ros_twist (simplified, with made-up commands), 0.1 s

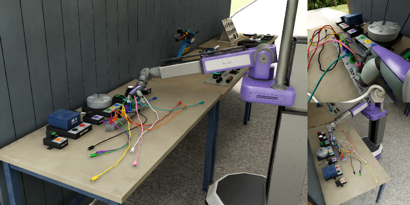R 758 181 39, -41 53 -74, 86 49 -13, 0, tips 22 36 105, 20 57 101, 9 30 65, -8 29 64, -17 31 56. Base. Camera 108 1967 805, 27 -89 -37, -96 -29 1

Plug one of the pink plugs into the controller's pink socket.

twist: {linear: {x: 0.013, y: -0.004, z: 0.035}, angular: {x: 0.00, y: 0.00, z: 0.00}}
gripper: {position: 0.000}
thumb: {thumb_x: 0.000, thumb_y: 0.000, thumb_z: 0.000}
index: {index_x: 0.000, index_y: 0.000, index_z: 0.000}
middle: {middle_x: 0.000, middle_y: 0.000, middle_z: 0.000}
ring: {ring_x: 0.000, ring_y: 0.000, ring_z: 0.000}
little: {little_x: 0.000, little_y: 0.000, little_z: 0.000}
cmd_vel: {linear: {x: 0.000, y: 0.000}, angular: {z: 0.00}}
